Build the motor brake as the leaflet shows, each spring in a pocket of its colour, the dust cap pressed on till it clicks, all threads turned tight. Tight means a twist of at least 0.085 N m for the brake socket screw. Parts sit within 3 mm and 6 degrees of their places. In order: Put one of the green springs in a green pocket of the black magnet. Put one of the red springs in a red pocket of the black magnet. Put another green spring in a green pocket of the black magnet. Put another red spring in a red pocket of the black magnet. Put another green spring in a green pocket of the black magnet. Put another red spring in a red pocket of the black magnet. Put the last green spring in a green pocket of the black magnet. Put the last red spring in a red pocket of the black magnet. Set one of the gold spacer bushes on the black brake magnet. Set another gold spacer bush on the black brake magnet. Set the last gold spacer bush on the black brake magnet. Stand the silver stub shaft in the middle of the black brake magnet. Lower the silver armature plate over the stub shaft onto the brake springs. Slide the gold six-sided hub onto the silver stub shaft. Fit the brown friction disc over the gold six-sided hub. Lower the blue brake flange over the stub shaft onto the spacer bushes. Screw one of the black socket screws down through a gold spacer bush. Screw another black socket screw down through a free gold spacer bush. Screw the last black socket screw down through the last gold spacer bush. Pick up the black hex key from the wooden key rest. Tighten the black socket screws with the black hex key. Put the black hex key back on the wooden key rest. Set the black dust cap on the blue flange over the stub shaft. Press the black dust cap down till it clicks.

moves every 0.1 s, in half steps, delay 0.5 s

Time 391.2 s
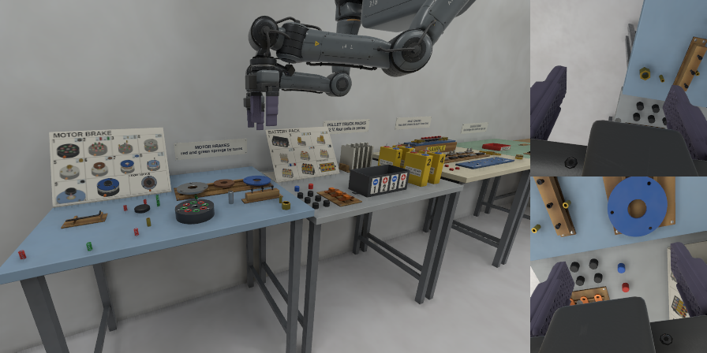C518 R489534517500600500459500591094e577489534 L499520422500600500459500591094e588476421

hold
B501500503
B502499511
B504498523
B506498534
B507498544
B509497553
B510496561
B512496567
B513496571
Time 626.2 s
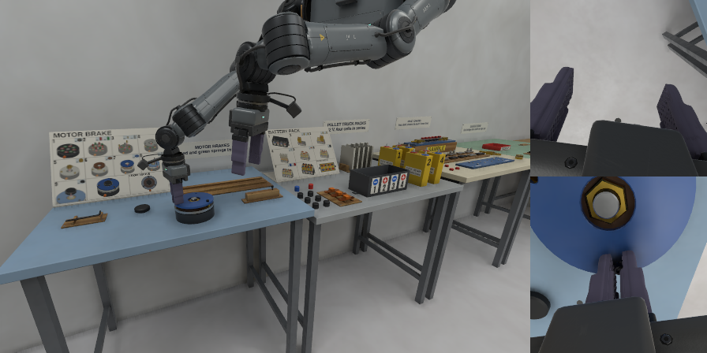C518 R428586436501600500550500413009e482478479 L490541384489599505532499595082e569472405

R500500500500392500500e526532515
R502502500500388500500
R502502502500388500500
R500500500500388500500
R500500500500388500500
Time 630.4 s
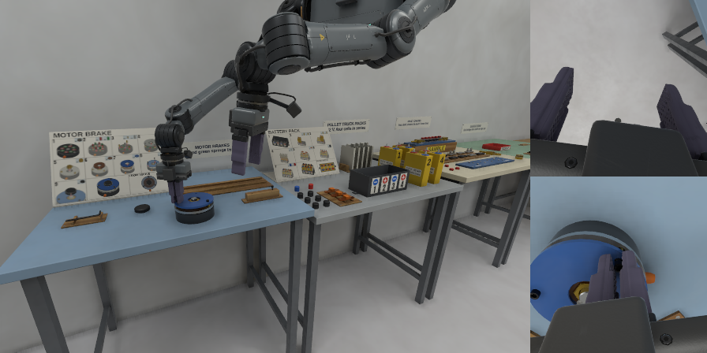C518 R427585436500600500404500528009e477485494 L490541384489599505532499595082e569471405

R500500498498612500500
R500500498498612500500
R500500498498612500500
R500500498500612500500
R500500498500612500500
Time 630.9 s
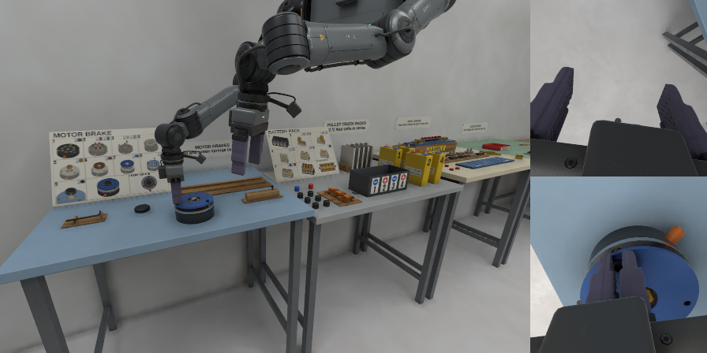C518 R427585436500600500480500598009e485490493 L490541384489599505532499595082e569471406

R500500498498612500500
R498500496498612500500
R498500496500610500500e483470476
R498500498500610502500
R498500498500612502500
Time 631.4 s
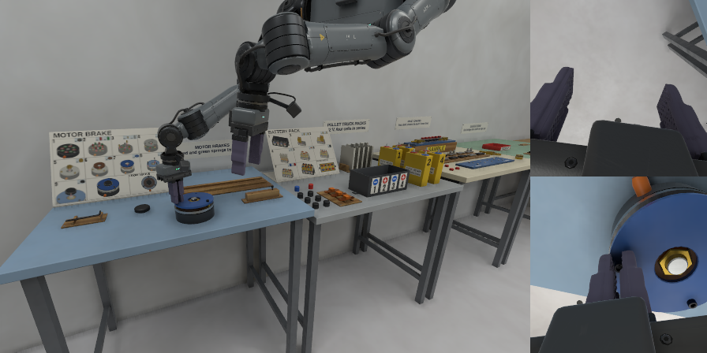C518 R427585436500600500577500563009e489488486 L490541384488599505532499595082e569471406

R498500496500612500500e479474489
R498500498498612500500
R498500498498604502508e496496498
R498500498500564502500e502502500
hold
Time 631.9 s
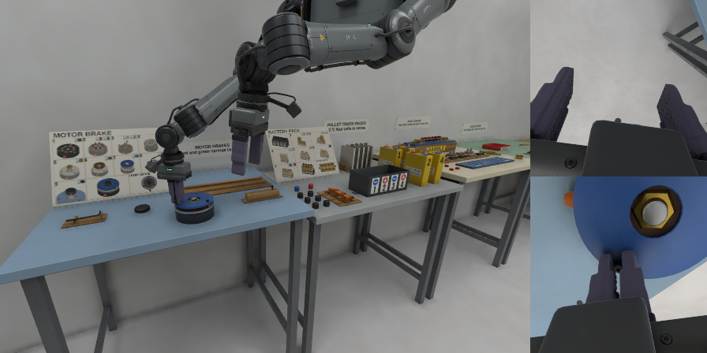C518 R428585436500600500592500461009e484480479 L490541384489599505532499595082e569471405

R498498498500502500500
R498500500500492500500
R498500500500452500500
R500502500500408500500e523528513
R502502500500390500500
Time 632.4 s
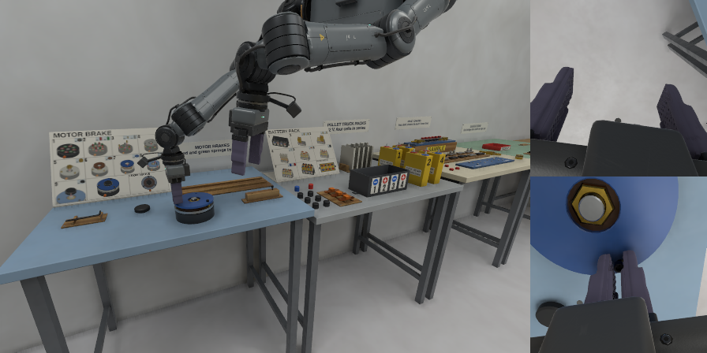C518 R427585436500600500544500410017e483478479 L490540384488599505532499595082e569471405

R504502500500388500500
R498498500500388500500
R498500500500388500500
R500500500500388500500
R502500500500388500500
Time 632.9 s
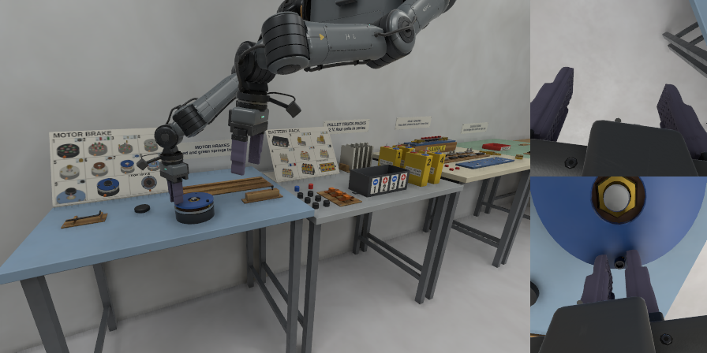C518 R427585436500600500586500449017e486483481 L490541384489599505532499595082e569471405

R500500500500388500500
R498500502500390500500
R500500500498390500500
R500502500500388498500e471492523
R500502500500388500500
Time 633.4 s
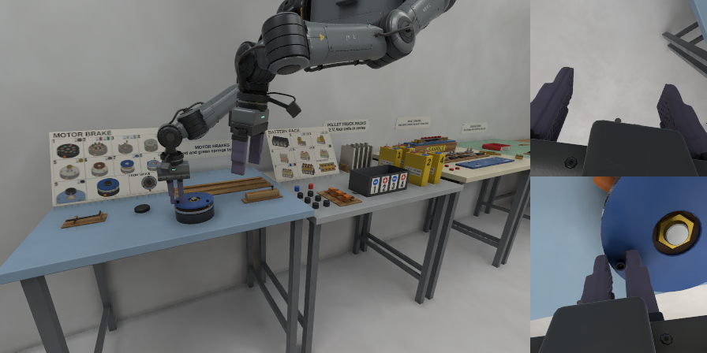C518 R427585436500600500585500552017e489489488 L490541384488599505532499595082e569471405

R498498500500390500500
R502500500500390498500
R498498498500388498500
R498498500500388500500
R500500500500390500500
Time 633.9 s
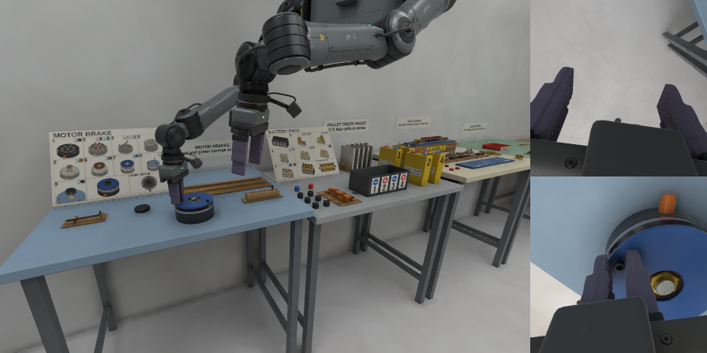C518 R427585436499600500493500600017e483490495 L490541384488599505532499595082e569472405

R502502502500390498500
R500498498500388498500
R498498500500388500500e494482485
R500500500500396500500e498494496
R502502500500436500500
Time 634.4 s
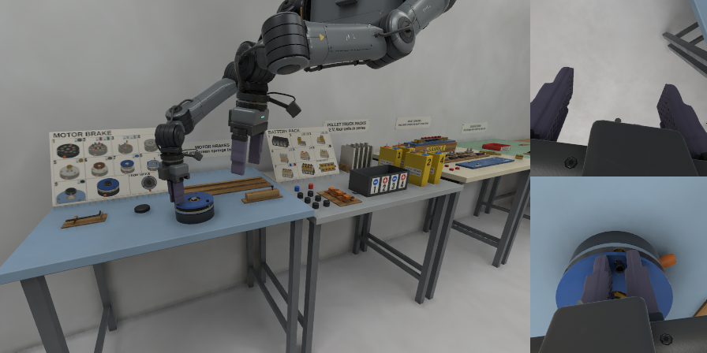C518 R427585436499600500409499541017e475483493 L490541384488599505532499595082e569471405

R500500498500478500500
hold
hold
R500498500
R500498500500500500491
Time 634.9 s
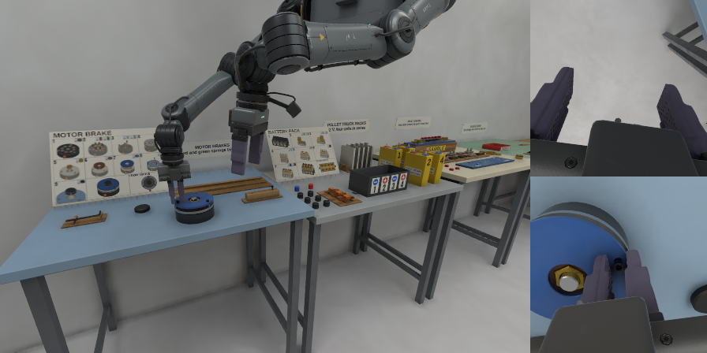C518 R427585436500600500412500452017e473478489 L490541384489599505532499595082e569471406

hold
hold
hold
hold
hold
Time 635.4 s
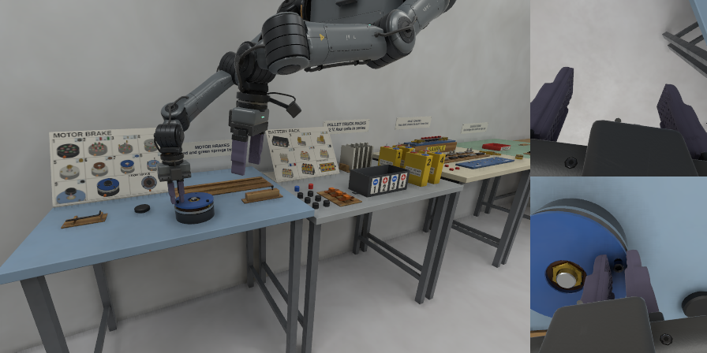C518 R427585436500600500413500451017e473478489 L490541384488599505532499595082e569471405

R500500500500508500497
R500500500500550500500
R500500500500592500500
R500500500500608500500
R500500500500612500500
R500500500500612500500e530536518
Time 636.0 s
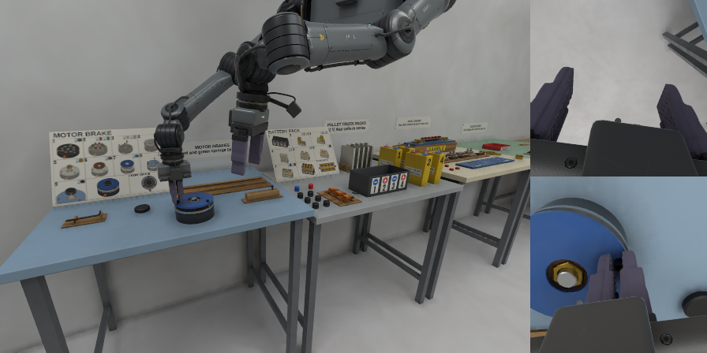C518 R427585436500600500412500453009e473478489 L490541384488599505532499595082e569471405

R500500498500612500500
R500500498500612500500
R500500498498612500500
R500500498498612500500
R500500498500612500500
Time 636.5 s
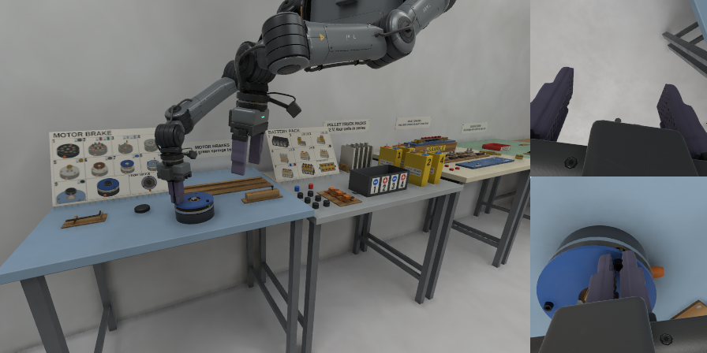C518 R427585436500600500412500548009e478486494 L490541384488599505532499595082e569471405

R500500498500612500500
R500500498500612500500
R500500498500612500500
R500500498498612500500
R500500498498610502500e503486472
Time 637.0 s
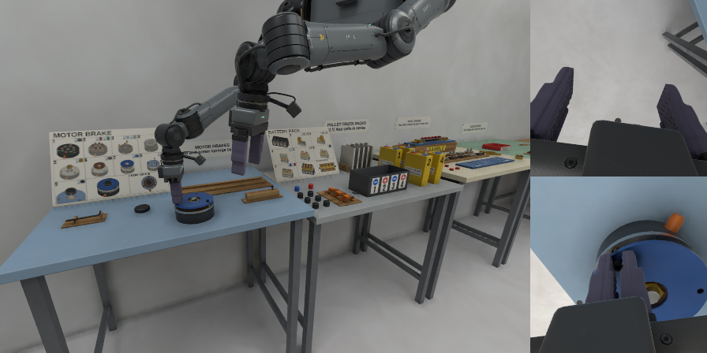C518 R427585436500600500502500600009e486491493 L490541384489599505532499595082e569471406

R500500498500610502500
R500500498500612500500
R498500498500612500500
R498500498500612500500e478468481
R498500498500612500500
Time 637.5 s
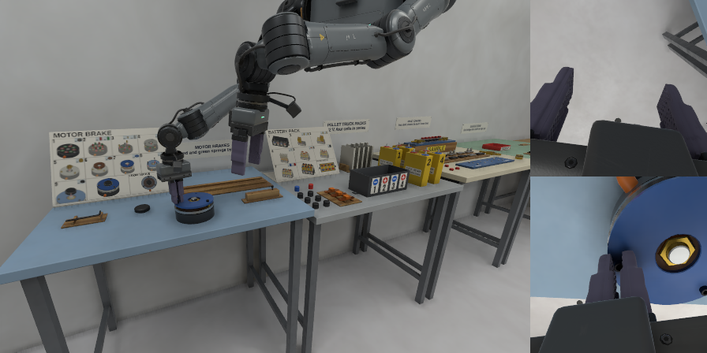C518 R427585436500600500589500545009e489488485 L490541384488599505532499595082e569471406

R498500498500612500500e487482494
R498500498500604502508
R498500498500564502500
hold
R498498498498502500500
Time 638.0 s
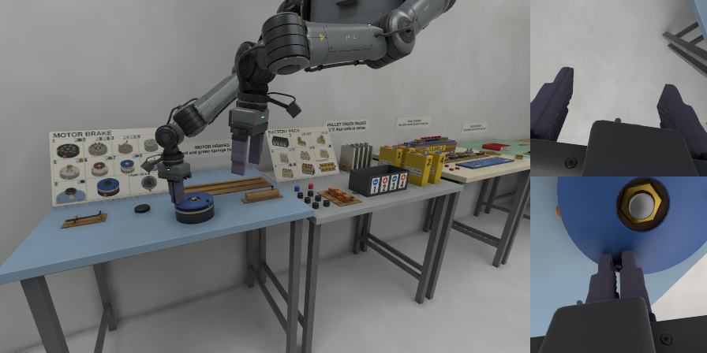C518 R428585436500600500582500442009e484479479 L490541384489599505532499595082e569471405

R500500500500492500500
R500500502500452500500
R500500500500408500500
R500500500500390500500e525532513
R502502500500388500500
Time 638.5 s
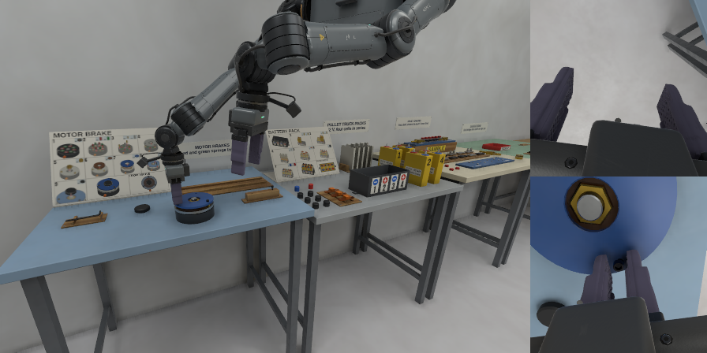C518 R427585436500600500544500410017e482477479 L490541384488599505532499595082e569471405

R502502500500386500500
R500500500500386500500
R498500500500388500500
R500500500500388500500
R500500500500388500500
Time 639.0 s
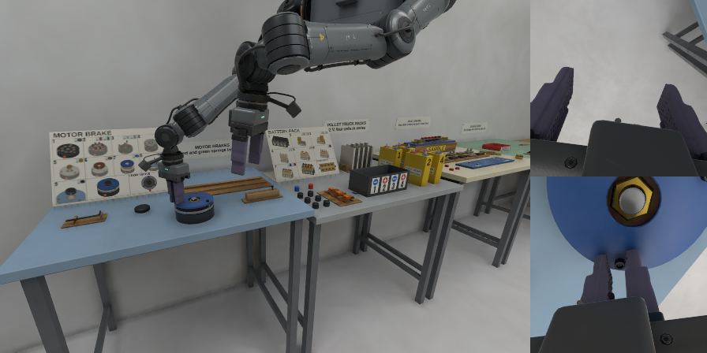C518 R427585436500600500595500468017e487483481 L490541384489599505532499595082e569471405

R500500500500390500500
R498500500498390500500e484508532
R500500500498388500500
R500500502500388500500
R500502500500390500500
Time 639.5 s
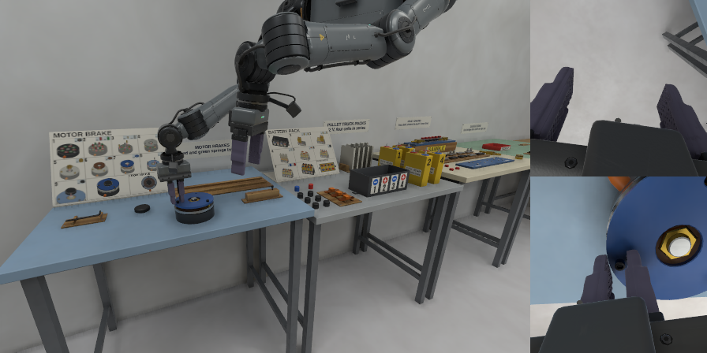C518 R427585436500600500572500570017e489490489 L490541384488599505532499595082e569471406

R498500500500390500500
R500500500500388498500
R500498498500388498500
R500498500500390500500
R500500500500390500500
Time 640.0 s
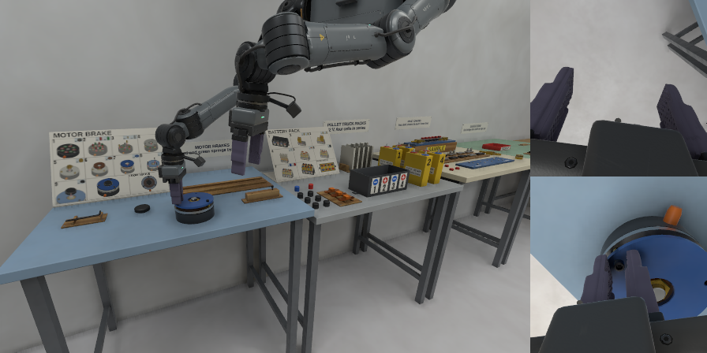C518 R427585436499600500472500596017e483490495 L490541384488599505532499595082e569471405

R500500502500388500500
R498498498500388500500
R500500500502396500500e494482483
R500500500500436500500
hold
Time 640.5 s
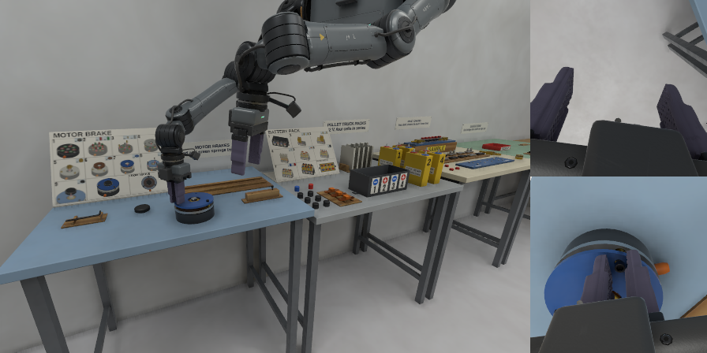C518 R427585436499600500402500521017e475482493 L490541384488599505532499595082e569471405

R500500500500498500500
hold
hold
hold
R500498500500500500490
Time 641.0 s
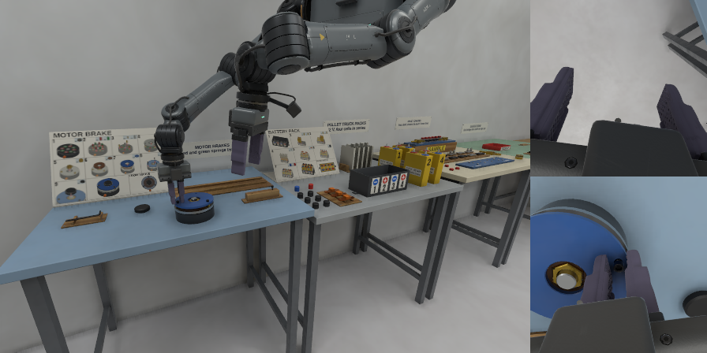C518 R427585436500600499413499451017e473478490 L490541384488599505532499595082e569471405

hold
R500500500
hold
hold
hold
R500500500500508500500
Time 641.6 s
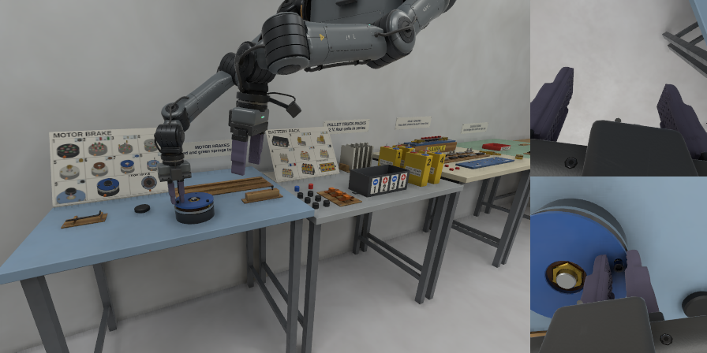C518 R427585436500600499413499451017e473478490 L490541384488599505532499595082e569471406

R500500500500548500500
R500502498500590500500
R500502498500610500500
R500502498500612500500
R500502498498612500500
R500502498498614500500
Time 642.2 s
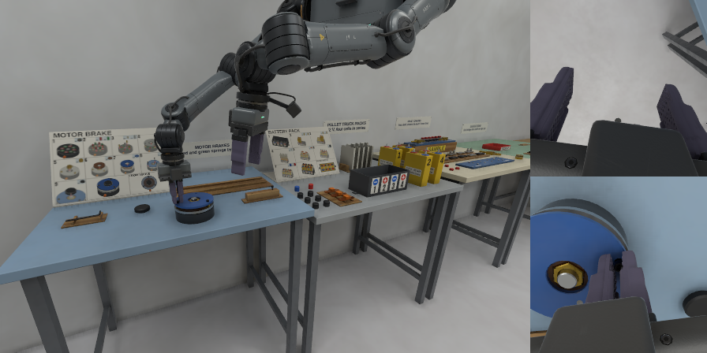C518 R427585436500600500409500458009e473479491 L490541384488599505532499595082e569471405

R500502498498614500500
R500502498500612500500
R502502498500612500500
R502502498498614500500
R502502498498612500500
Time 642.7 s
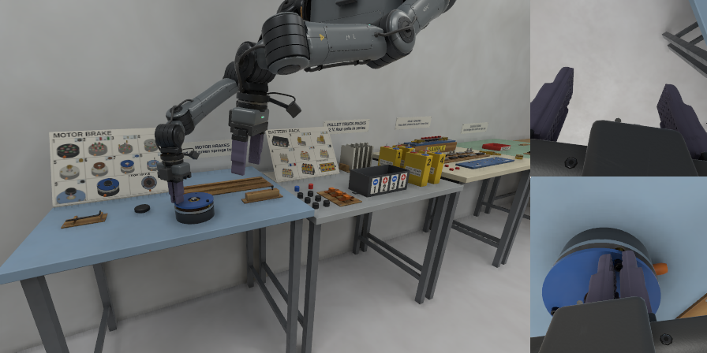C518 R427585436500600500418500557009e479487494 L490541384488599505532499595082e569471406

R500502496498612500500
R500502496498612500500
R500502496500612500500
R500502496500612500500
R500502496498612502500
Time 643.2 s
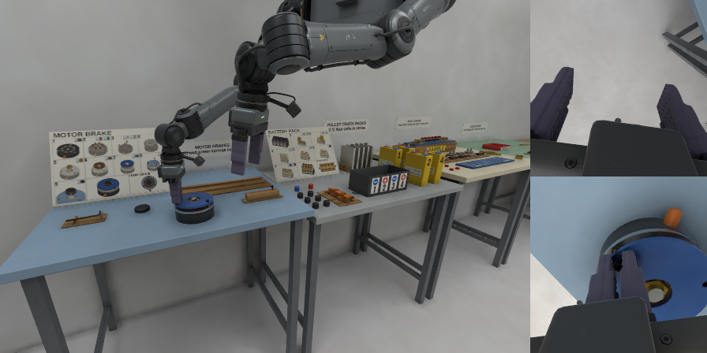C518 R427585436500600500512500599009e487491492 L490541384489599505532499595082e569471406

R500502496498614502500
R500502496498614500500
R500502496500612500500e478468481
R500502496500612502500
R498502496498612502500e487484494
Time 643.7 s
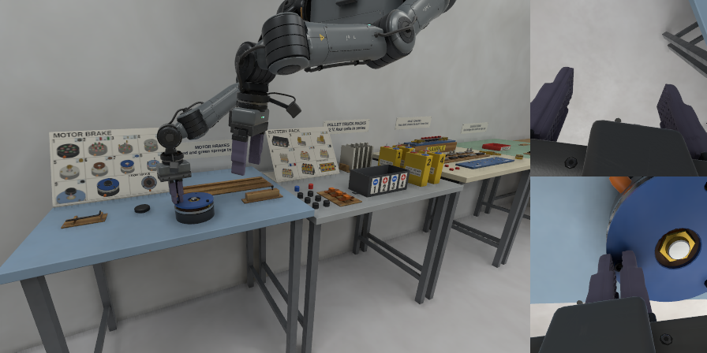C518 R427585436500600500593500536009e488486483 L490541384488599505532499595082e569471406

R498502496498604500508
R498502496500564500500
Re502502500
R498502498498502502500
R504502500498492500500
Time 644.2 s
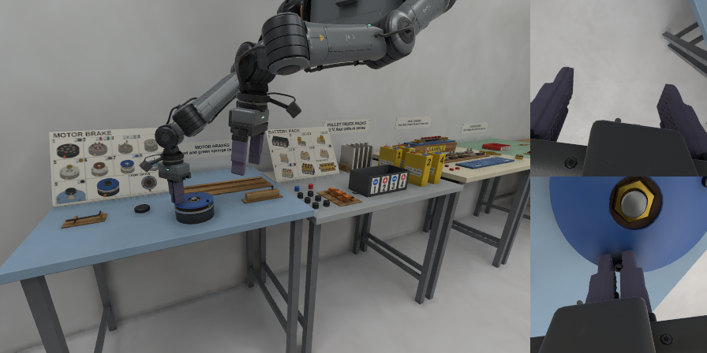C518 R428585436500600500575500434009e483478479 L490541384488599505532499595082e569471405

R498498500500452502500
R498500498500408502500
R502502500500390500500
R500500500500388500500
R500500500500388500500
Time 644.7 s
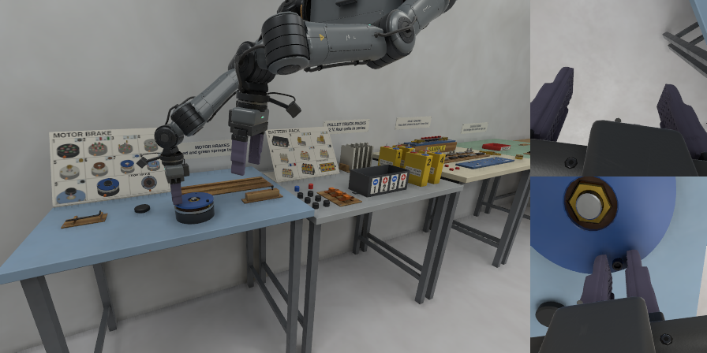C518 R428585436500600500544500410017e483478479 L490541384489599505532499595082e569471405

R500500500500388500500
R500500500500388500500
R498500500500388500500
R500500500500388500500
R500500500500388500500
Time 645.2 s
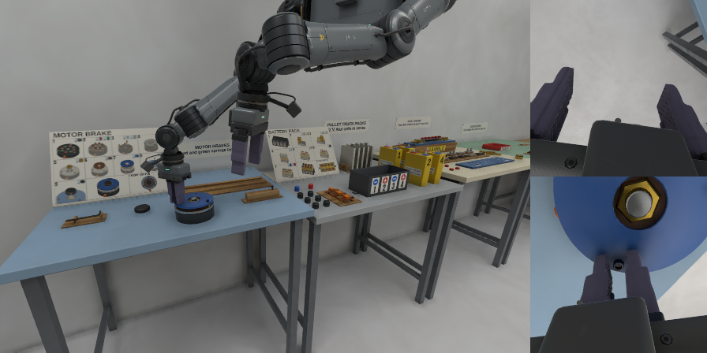C518 R427585436500600500598500479017e488485482 L490540384488599505532499595082e569471405

R500502502500388500500
R498500500500390500500
R500500500500390500500e473494521
R500500500498388500500
R500500502500388498500
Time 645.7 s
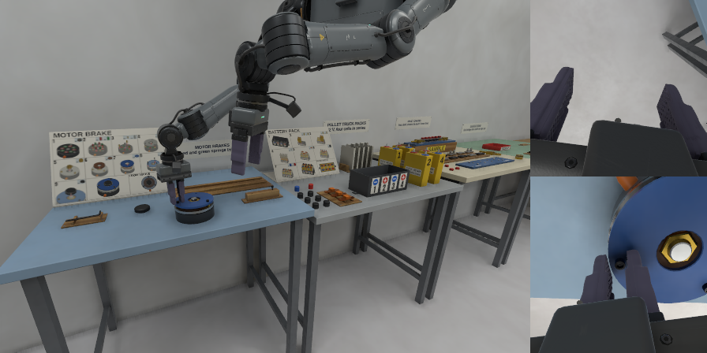C518 R427585436500600500564500577017e488490490 L490541384488599505532499595082e569471405

R500500498500390498500
R500500498500390500500
R500500502500388500500
R500500500500388498500
R498498498500390498500
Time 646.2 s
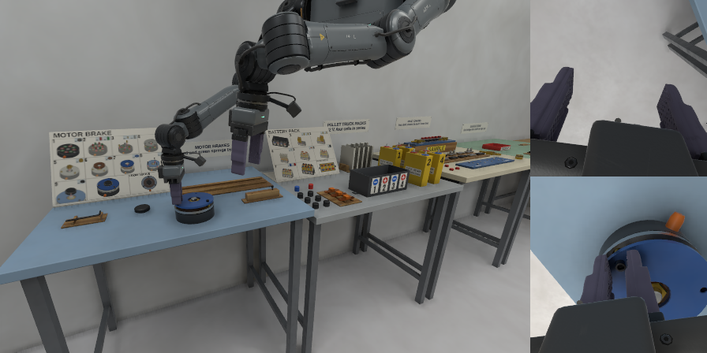C518 R427585436499600500462500592017e481488495 L490541384488599505532499595082e569471406

R500498500500388500500
R502500502500396500500e495492493
R500500500500436500500
R500500498
R500500498500498500500
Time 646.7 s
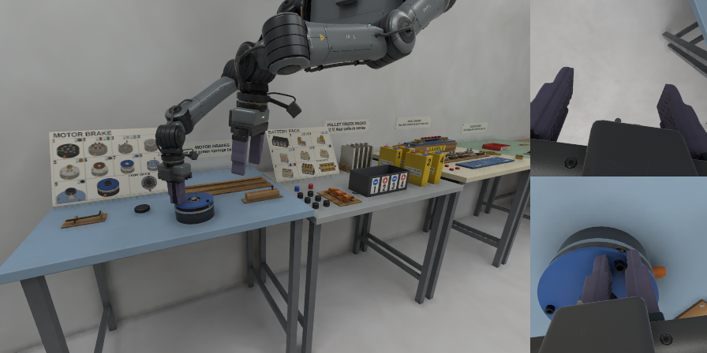C518 R427585436500600500400500510017e474479490 L490541384488599505532499595082e569471406

hold
hold
hold
R500500502500500500490
hold
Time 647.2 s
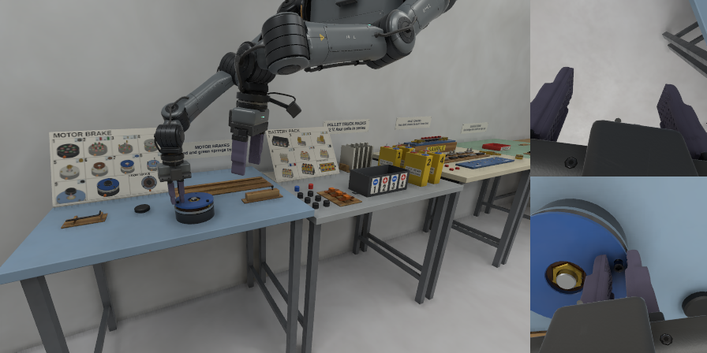C518 R427585436500600500413500451017e473478489 L490540384488599505532499595082e569471405

hold
hold
hold
hold
R500500500500508500500
R500500500500548500497
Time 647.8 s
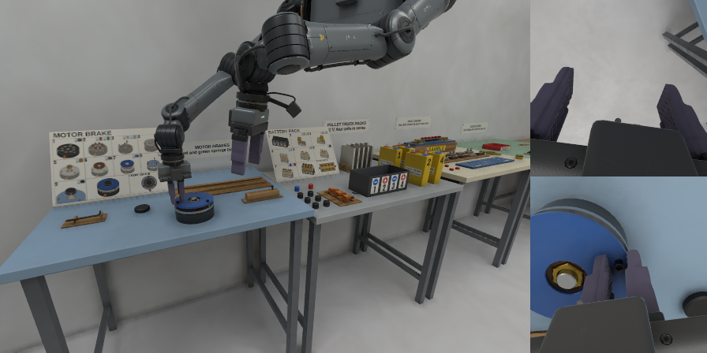C518 R427585436500600500413500451017e473478489 L490541384488599505532499595082e569471406

R500500500500590500500
R500500500500608500500
R500500498500612500500
R500500498500614500500
R500500498498612500500
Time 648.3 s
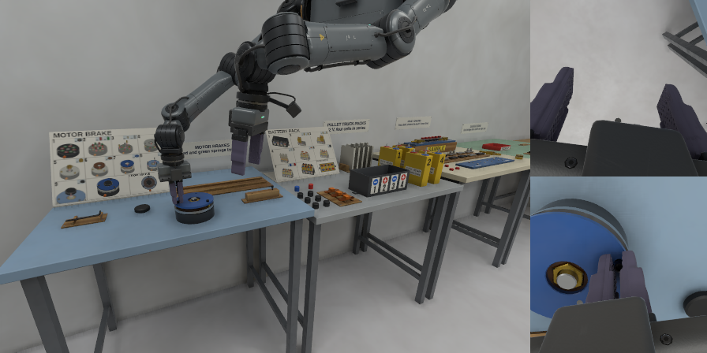C518 R427585436500600500409500458009e473479490 L490541384488599505532499595082e569471406

R500500498498612500500
R500500498500612500500
R500500498500612500500
R500500498498612500500
R500500498498612500500
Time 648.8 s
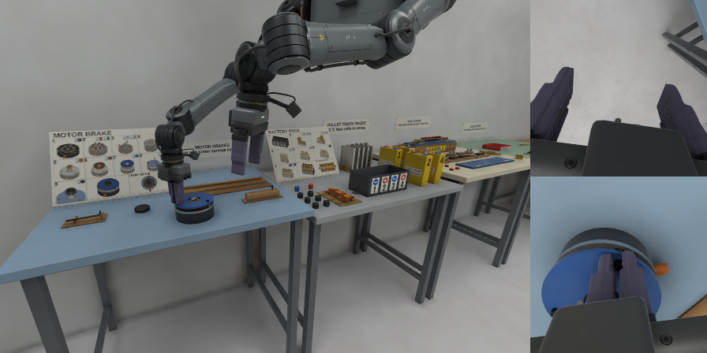C518 R427585436500600500418500557009e479487494 L490541384488599505532499595082e569471405

R500500498498612500500
R500500498498612500500
R500500498500612500500
R500500498500612500500
R500500498500612500500
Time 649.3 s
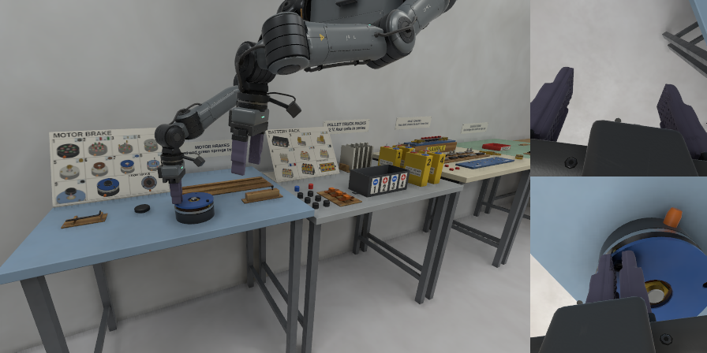C518 R427585436500600500512500599009e487491492 L490541384489599505532499595082e569471406

R500500498500612500500
R500500498500612500500
R500500498500612502500
R498500498500612502500e483474488
R498500498498612500500e488486497
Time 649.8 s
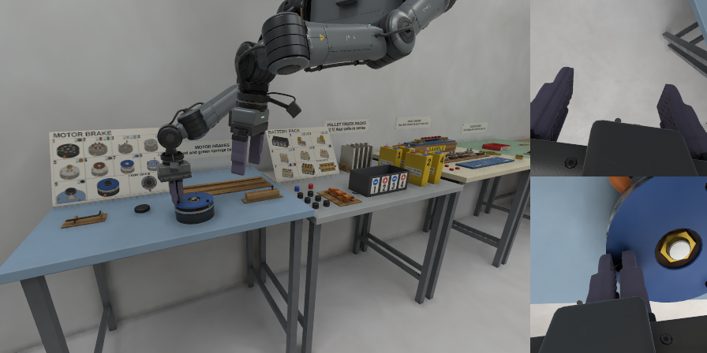C518 R427585436500600500593500535009e488486484 L490541384488599505532499595082e569471406

R498500498498604500508e492492499
R498500498500564500500
hold
R498500498500502502500
hold
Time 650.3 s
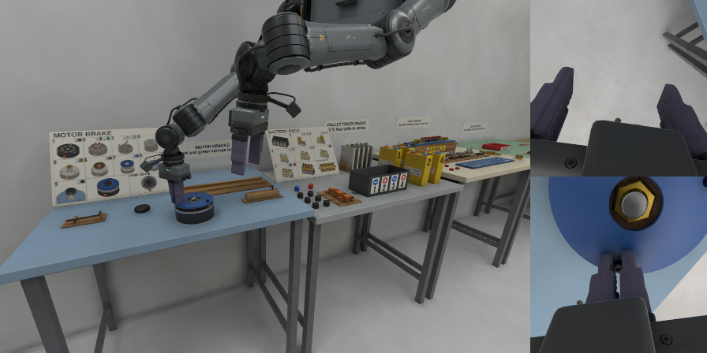C518 R428585436500600500575500434009e483479479 L490541384488599505532499595082e569471406

hold
R500498500500492500500
R500498500500452500500
R500502500500408500500e519524510
R500502502500390500500
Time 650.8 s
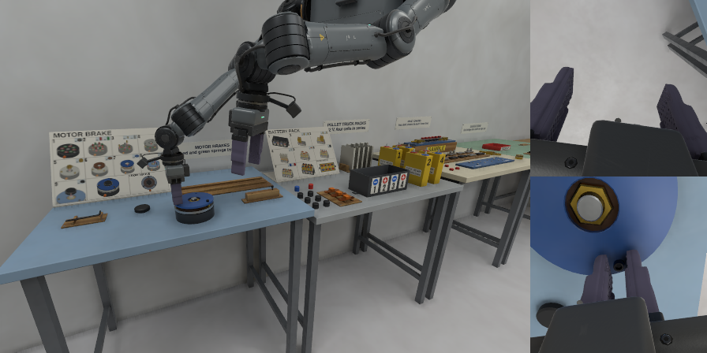C518 R427585436500600500544500410017e483478479 L490541384488599505532499595082e569471405

R500500500500388500500
R500500498500388500500
R500500500500388500500e512532532
R500500502500388500500
R500502502500388500500
